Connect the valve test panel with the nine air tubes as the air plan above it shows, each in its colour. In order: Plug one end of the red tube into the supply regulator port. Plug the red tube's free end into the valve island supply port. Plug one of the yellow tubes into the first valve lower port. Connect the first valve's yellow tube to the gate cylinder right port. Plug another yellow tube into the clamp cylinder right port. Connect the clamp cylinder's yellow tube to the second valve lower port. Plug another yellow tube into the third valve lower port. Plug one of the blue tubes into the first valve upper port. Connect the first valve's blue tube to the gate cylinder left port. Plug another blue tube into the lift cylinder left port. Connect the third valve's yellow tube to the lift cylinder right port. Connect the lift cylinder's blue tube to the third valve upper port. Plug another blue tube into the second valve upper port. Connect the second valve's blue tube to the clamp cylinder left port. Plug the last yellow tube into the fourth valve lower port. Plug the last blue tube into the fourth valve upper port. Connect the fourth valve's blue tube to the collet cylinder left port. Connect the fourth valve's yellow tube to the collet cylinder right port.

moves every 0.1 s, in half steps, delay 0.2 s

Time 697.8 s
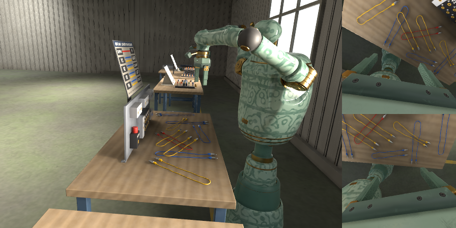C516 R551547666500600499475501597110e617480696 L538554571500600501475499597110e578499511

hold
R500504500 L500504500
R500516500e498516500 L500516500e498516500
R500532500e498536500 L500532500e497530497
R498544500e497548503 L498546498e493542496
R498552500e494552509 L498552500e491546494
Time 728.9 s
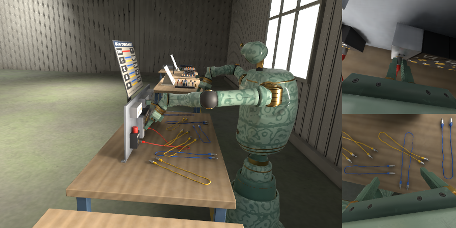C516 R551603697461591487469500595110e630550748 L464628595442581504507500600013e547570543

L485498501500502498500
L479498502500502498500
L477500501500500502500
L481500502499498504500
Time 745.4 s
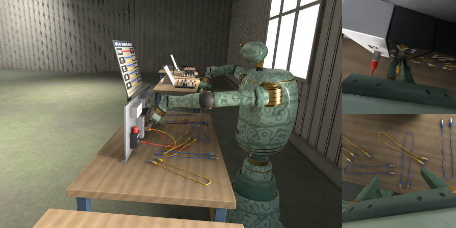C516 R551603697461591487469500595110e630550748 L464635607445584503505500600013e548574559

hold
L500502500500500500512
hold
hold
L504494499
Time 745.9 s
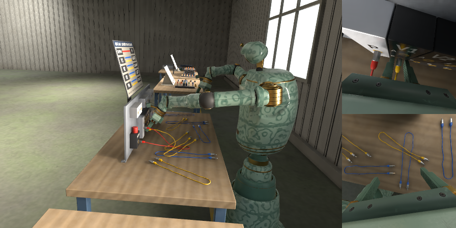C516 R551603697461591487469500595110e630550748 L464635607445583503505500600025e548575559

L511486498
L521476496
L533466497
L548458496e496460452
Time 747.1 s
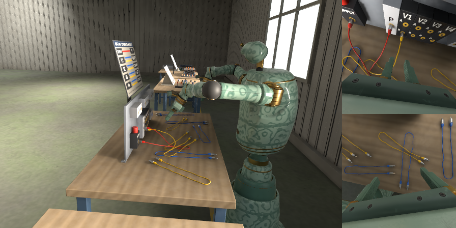C516 R551603697461591487469500595110e630550748 L497615605444583504506500600028e548557536

L544480495
L525490497
hold
L502498500
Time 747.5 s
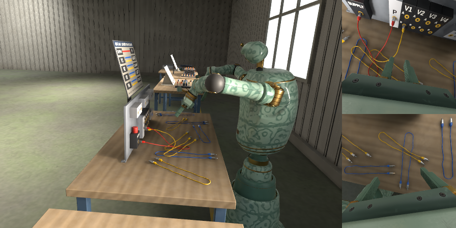C516 R551603697461591487469500595110e630550748 L509609604444583503506500600028e550549532

hold
hold
B500499495
B501496484
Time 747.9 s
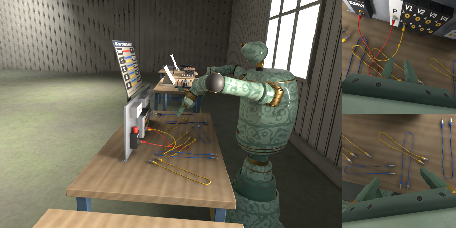C516 R551603697461591487469500595110e630550748 L510609604445583503506500600028e550548532

B502493470
B503490456
B503488445
B503486437
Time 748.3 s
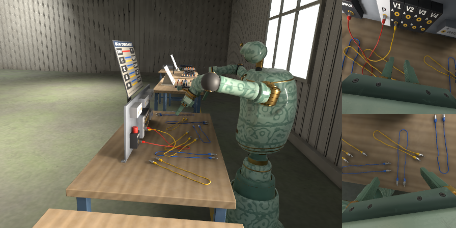C516 R557603705461591490475500597110e636550750 L509609615445583507512500599028e546548539

B504484431
B504484428
B504484429
B503485433
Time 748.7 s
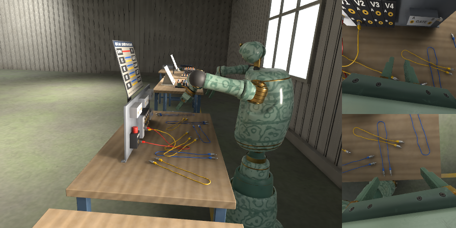C516 R576603727459591498495500600110e662550756 L512609649448583517532500595028e534548565

B503486439
B503488448
B502491461
B502494475
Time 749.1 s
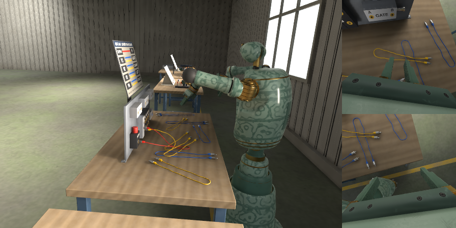C516 R600603745460591506515500599110e691550756 L522609681452583527550500587028e526548595

B501498489
hold
hold
hold
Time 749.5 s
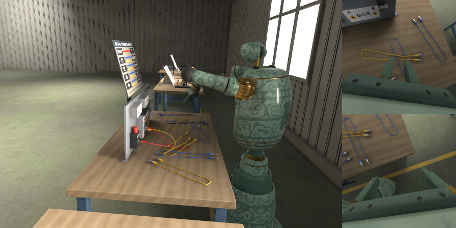C516 R608603750460591508521500598110e702550754 L526609691454583530555500583028e525548608

hold
hold
hold
L501502494500506500500
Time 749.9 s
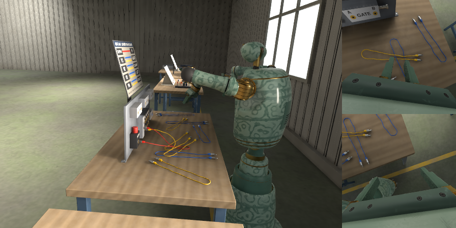C516 R608603750460591509521500598110e702550754 L526609690454583530555500583028e525548608

L501508486500512500500
L501514476502520500500
L503520468502530500500
L504522464502534500500
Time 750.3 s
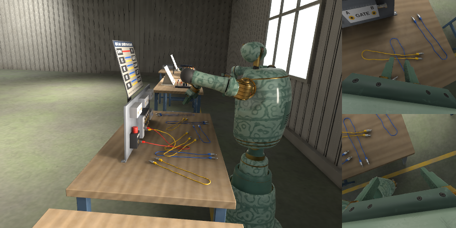C516 R608603750460591508521500598110e702550754 L526610688456583533560500580028e524549605

L502524462502536502500
L503524460500538502500
L505524460500538500500
L505524460502536500500
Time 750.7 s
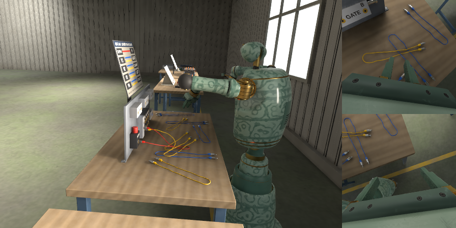C516 R608603749460591508521500598110e702550754 L526615680465582545579500561028e520556591

L505526458502536500500
L503526458502538500500
L503526458502538500500
L505526458500536500500
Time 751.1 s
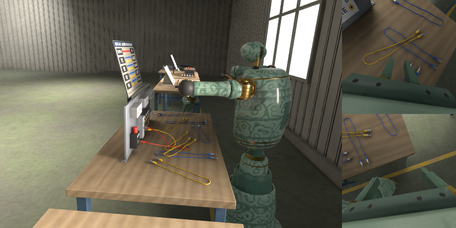C516 R608603749460591508521500598110e702550754 L527621671479582553593500536028e521562575

L505524458500536500500
L505524460502538500500
L505524458502538498500
L504526456502538500500
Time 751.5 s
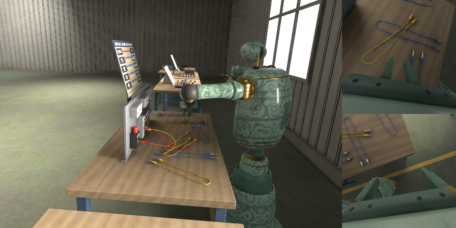C516 R608603749460591508521500598110e702550754 L528627662495582558600500509028e524566561

L504526456502538500500
L505524456500538500500
L504524456500538500500
L503524458500536500500
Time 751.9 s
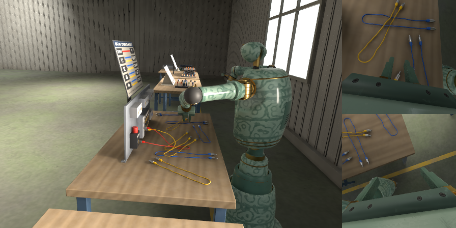C516 R608603749460591509521500598110e702550754 L529633652512581558598500480028e528568552

L504522462502532500500
L504516470502524500500
L502510480500516500500
L502504492500510500500
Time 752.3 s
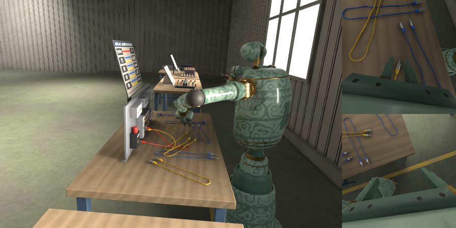C516 R608603749460591509521500598110e702550754 L530637644525580554591500458028e530570547

hold
hold
hold
hold
hold
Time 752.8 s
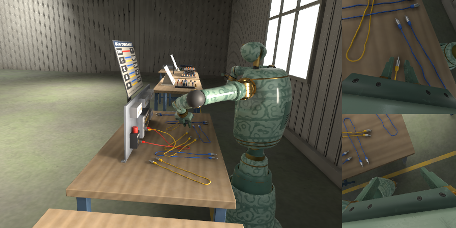C516 R608603749460591509521500598110e702550754 L530638642529580552587500451028e531571547

L500502500
hold
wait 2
L500508498498498500500
L500520498498496500500
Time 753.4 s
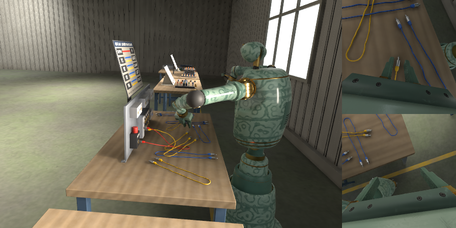C516 R608603749460591509521500598110e702550754 L530639642529580552587500451028e531571547

L498532498500494502500
L499538496500494502500e496504507
L500534498e496506509
L500530500
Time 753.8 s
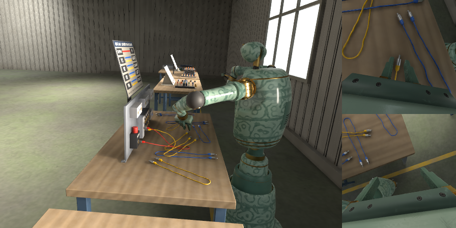C516 R608603749460591509521500598110e702550754 L529644642527581553589500454028e531572547

L500522500
L500514498
L500508498
hold
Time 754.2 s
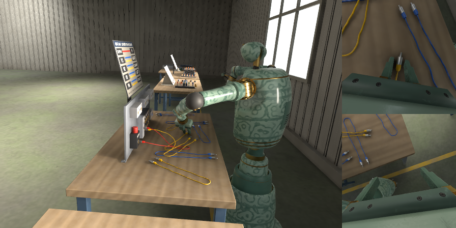C516 R608603749460591509521500598110e702550754 L529650642527581553589500454028e530574549

hold
L500508498498500500472
hold
hold
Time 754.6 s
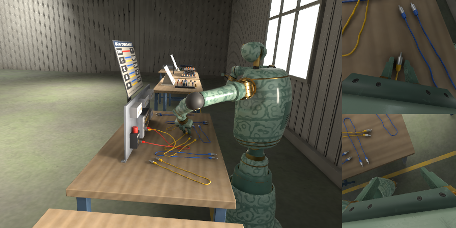C516 R608603749460591509521500598110e702550754 L529650642527580553589500454026e530574549

hold
L502502498
L502494498
L500478500500498500500
L495460503502494500500
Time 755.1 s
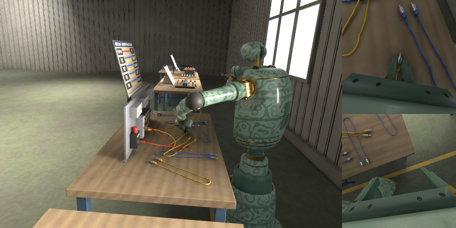C516 R608603749460591509521500598110e702550754 L529650641527581552589500454013e530574549

L494452509502486500500
L489450514500476500500
L484452517498468500500
L482454519498464500500
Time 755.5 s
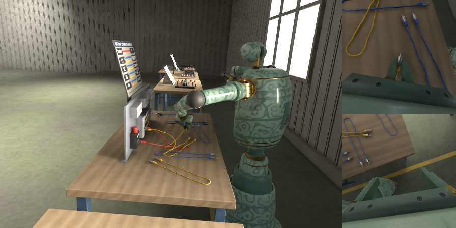C516 R608603749460591509521500598110e702550754 L528641643522581555592501462013e531572547

L481458520500464500500
L479464522500464500500
L476474525500462500500
L470484532498462500500e483488531
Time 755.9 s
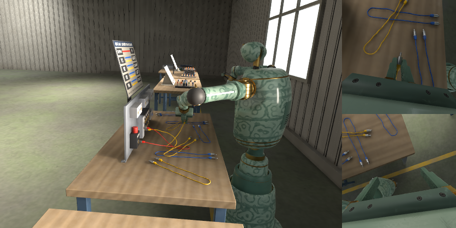C516 R608603749460591509521500598110e702550754 L524632647507581558599500488013e531568546

L468492536498462500500e479490540
L467498538498462500500
L465500537500462502500
L465498537500462500500
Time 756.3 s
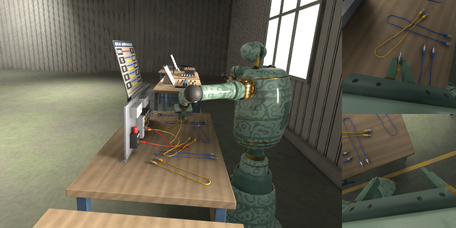C516 R608603749460591509521500598110e702550754 L517629654490582557599500517013e528565552

L466498535498462500500
L468498536498462500500
L468498536500462500500
L466500535500462500500
